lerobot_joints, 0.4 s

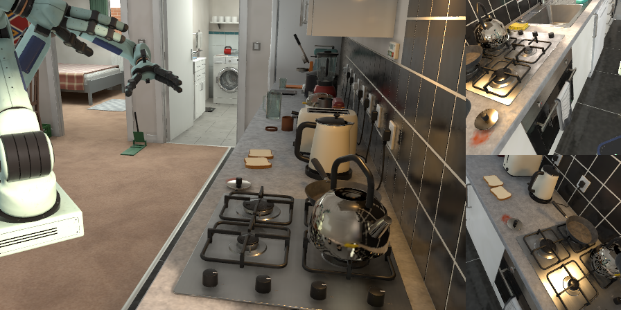R joints 91 -68 -9 125 13 127 -58, 259 -305 1428, 89 -1 -45, 15 -94 30, 152, tips 0 -92 177, 15 90 178, -15 90 178. L joints -4 28 -6 90 18 104 -66, 556 33 1242, -22 -91 -35, -96 27 -11, 152, tips 0 92 177, 15 -91 178, -15 -91 178. Torso joints 535. Camera -127 -1427 1490, 55 78 -30, 82 -57 2
{"right_j1.pos": 90.6, "right_j2.pos": -67.5, "right_j3.pos": -9.0, "right_j4.pos": 125.0, "right_j5.pos": 13.2, "right_j6.pos": 127.4, "right_j7.pos": -58.1, "right_grip.pos": 100, "right_thumb_x.pos": 0.0, "right_thumb_y.pos": -91.7, "right_thumb_z.pos": 176.7, "right_index_x.pos": 15.2, "right_index_y.pos": 90.1, "right_index_z.pos": 178.2, "right_middle_x.pos": -15.2, "right_middle_y.pos": 90.1, "right_middle_z.pos": 178.2, "left_j1.pos": -4.0, "left_j2.pos": 27.8, "left_j3.pos": -6.1, "left_j4.pos": 89.8, "left_j5.pos": 17.5, "left_j6.pos": 103.8, "left_j7.pos": -66.3, "left_grip.pos": 100, "left_thumb_x.pos": 0.0, "left_thumb_y.pos": 92.1, "left_thumb_z.pos": 176.5, "left_index_x.pos": 15.2, "left_index_y.pos": -90.7, "left_index_z.pos": 178.0, "left_middle_x.pos": -15.2, "left_middle_y.pos": -90.7, "left_middle_z.pos": 178.0, "t1.pos": 535.4}

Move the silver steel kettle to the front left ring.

{"right_j1.pos": 90.5, "right_j2.pos": -64.3, "right_j3.pos": -6.9, "right_j4.pos": 125.1, "right_j5.pos": 14.9, "right_j6.pos": 124.8, "right_j7.pos": -60.6, "right_grip.pos": 98, "right_thumb_x.pos": 0.0, "right_thumb_y.pos": -84.7, "right_thumb_z.pos": 176.7, "right_index_x.pos": 15.2, "right_index_y.pos": 83.1, "right_index_z.pos": 178.2, "right_middle_x.pos": -15.2, "right_middle_y.pos": 83.1, "right_middle_z.pos": 178.2, "left_j1.pos": -4.1, "left_j2.pos": 27.7, "left_j3.pos": -6.2, "left_j4.pos": 89.9, "left_j5.pos": 17.6, "left_j6.pos": 103.7, "left_j7.pos": -66.0, "left_grip.pos": 100, "left_thumb_x.pos": 0.0, "left_thumb_y.pos": 92.1, "left_thumb_z.pos": 176.5, "left_index_x.pos": 15.2, "left_index_y.pos": -90.7, "left_index_z.pos": 178.0, "left_middle_x.pos": -15.2, "left_middle_y.pos": -90.7, "left_middle_z.pos": 178.0, "t1.pos": 535.4}
